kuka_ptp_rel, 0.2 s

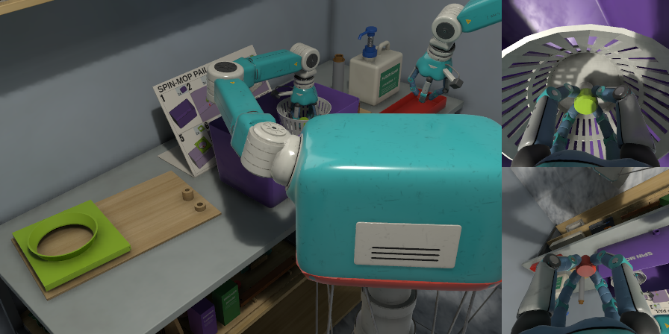R joints 160 48 -130 118 -41 45 172, 380 -96 309, 26 12 -96, 30 93 20, 21, tips 0 -17 122, 18 0 122, 0 17 122, -17 0 122. L joints 87 48 -78 79 -85 85 109, 551 217 127, 1 0 -100, 48 88 0, 27, tips 0 21 123, 19 0 123, 0 -19 122, -20 0 123. Torso joints 386. Base. Camera -936 163 961, 82 13 -55, 12 -99 -5

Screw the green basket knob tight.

R: PTP_REL {A1 -0.38, A2 -0.27, A3 -0.16, A4 0.11, A5 -0.23, A6 -0.53, A7 0.11}
R: GRIP(5.9)
R: SET_thumb({thumb_x 0.0, thumb_y 1.0, thumb_z 0.0})
R: SET_index({index_x 0.0, index_y 0.0, index_z 1.0})
R: SET_ring({ring_x 0.0, ring_y 0.0, ring_z 1.0})
L: PTP_REL {A1 -0.33, A2 -0.16, A3 -0.79, A4 -0.16, A5 0.04, A6 -1.14, A7 -19.99}
L: GRIP(10.0)
L: SET_thumb({thumb_x 0.0, thumb_y -13.1, thumb_z -8.9})
L: SET_index({index_x -15.8, index_y 0.0, index_z -13.8})
L: SET_middle({middle_x 0.0, middle_y 16.0, middle_z -12.2})
L: SET_ring({ring_x 16.5, ring_y 0.0, ring_z -13.1})
SET_torso({t1 2.8})
